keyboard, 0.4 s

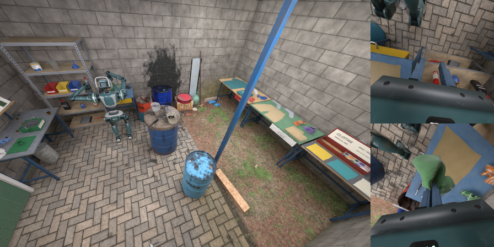R -1387 1228 2341, 0 100 0, -90 -1 43, 2. L -1666 1338 2027, -1 100 1, -94 -1 -35, 35. Base. Camera 1540, 5 69 72, 100 -7 0

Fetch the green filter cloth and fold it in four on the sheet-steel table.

R> d9 r10 w5 q2 x2
